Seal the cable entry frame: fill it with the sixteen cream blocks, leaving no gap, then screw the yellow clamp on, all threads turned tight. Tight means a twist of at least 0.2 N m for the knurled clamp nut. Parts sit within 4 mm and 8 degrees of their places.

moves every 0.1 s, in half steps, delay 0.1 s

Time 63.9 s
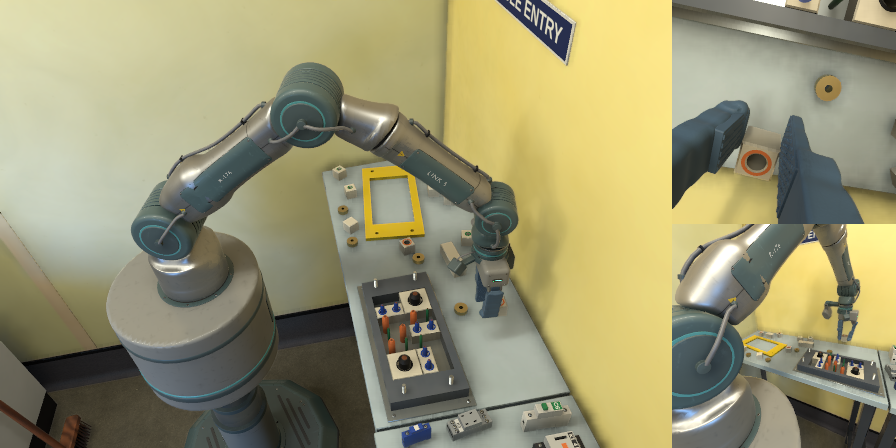C542 R551718432502600500495500600029e474596443

R388492508500494502500
R386496506500494502500
R386498506500494502500
R386498506502494502500
R386498508502494502500
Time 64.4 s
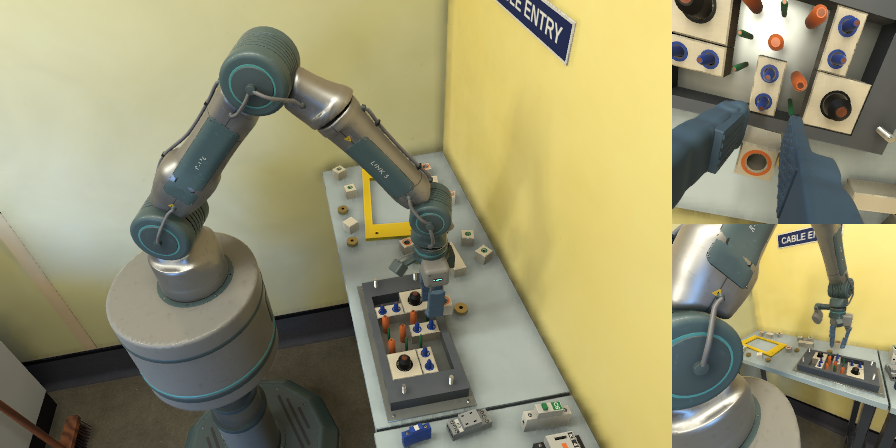C542 R523717433501600501490499599029e459582443

R388498508
R394500507500496502500
R412506505
R434510504
R464508503
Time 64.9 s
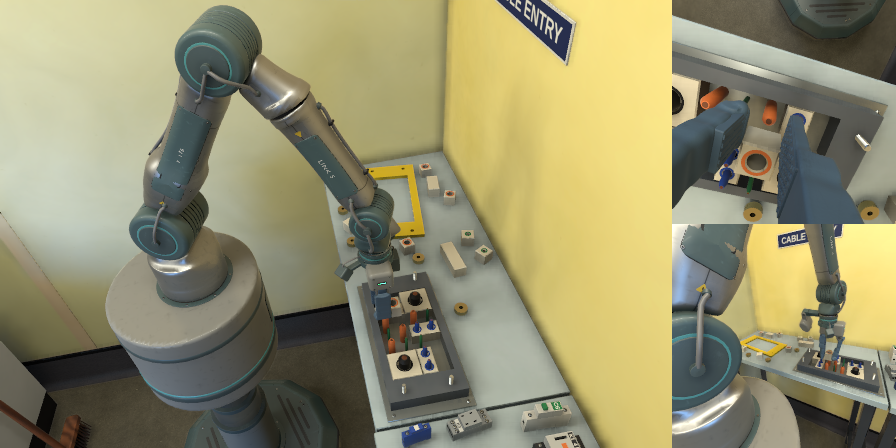C542 R499719434501600502487499599029e448575443

R486502502
hold
hold
R496516501500498498500
R496534501
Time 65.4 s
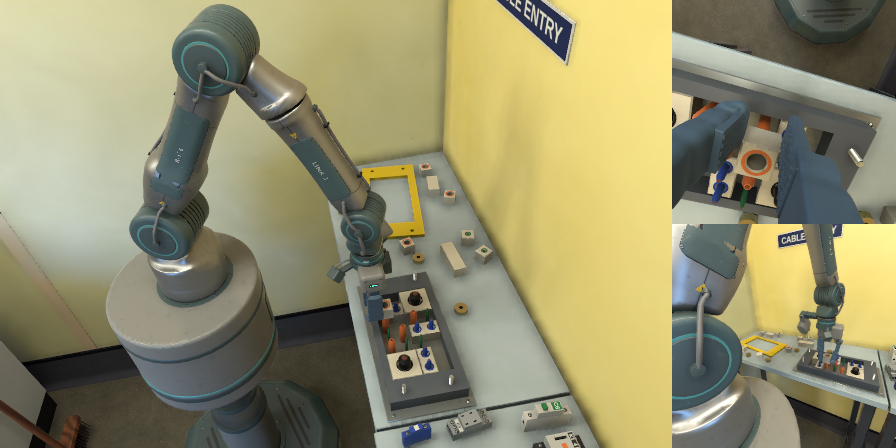C542 R497720434501600502486499599029e448575443

R496540501
R498532500
R496526501
R496522501
R496516501
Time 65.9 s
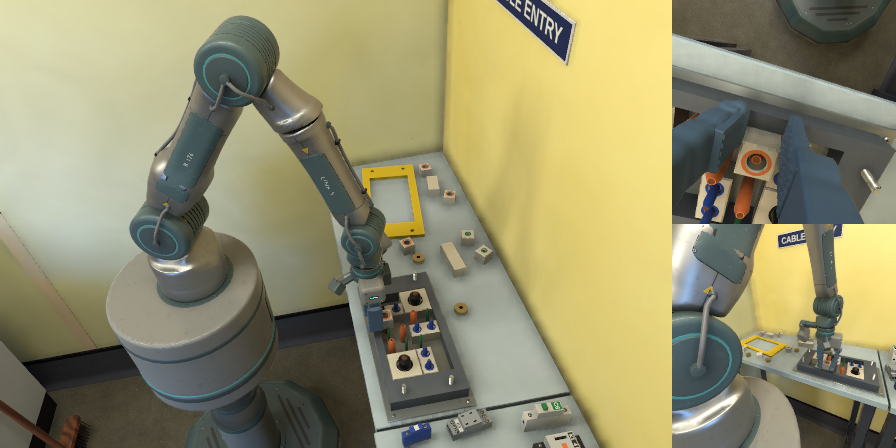C542 R497729434501600501486499599029e456580442

R498510502500500500510
R496504502500500500508
R497500504
hold
hold
